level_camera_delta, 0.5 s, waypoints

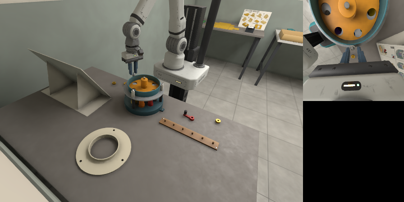R -89 415 773, 0 100 -1, -78 0 -62, 23. Base. Camera 578, 3 63 77, 100 -5 0

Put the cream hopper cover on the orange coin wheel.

R471460417500501500497
